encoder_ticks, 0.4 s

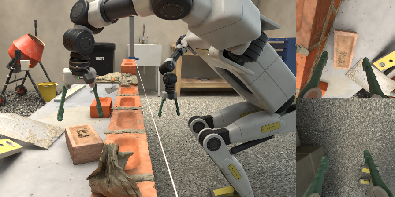R joints 68 94 -66 136 -52 -28 -157, 320 -483 396, 0 0 -100, -98 -17 0, 124. L joints -18 146 57 80 -67 27 64, 761 328 635, 5 -15 -99, 95 31 0, 120. Torso joints 45. Camera 592 1157 878, -7 -97 -22, -100 7 1
2822,3115,1293,3593,1455,1733,264,124,1848,3704,2696,2954,1285,2359,2779,120,45

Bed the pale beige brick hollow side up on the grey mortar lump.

2822,3115,1293,3593,1455,1733,264,124,1808,3711,2703,2971,1319,2321,2830,124,45
